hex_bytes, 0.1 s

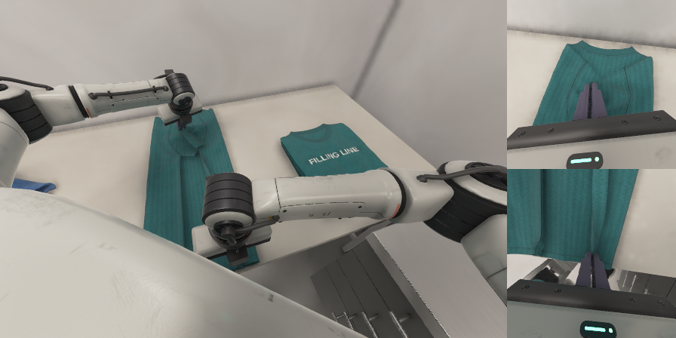R -43 465 106, -5 100 -2, 95 5 30, 5. L -281 452 573, -35 82 46, 80 0 60, 4. Base. Head 23 52. Camera 1294, 0 78 62, 100 0 0

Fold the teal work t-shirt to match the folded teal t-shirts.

800800800800800800F897FB7FB804800800800F53800800800800800
